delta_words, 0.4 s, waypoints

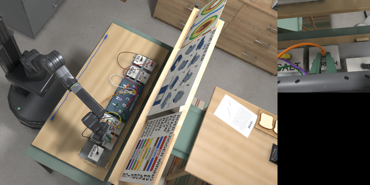R 74 1592 389, 52 82 -25, -42 0 -91, 11. Base. Camera 1667, 14 90 40, 99 -16 0

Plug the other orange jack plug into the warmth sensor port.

R left 1 up 1 tipaway 0 open 19 B500500500
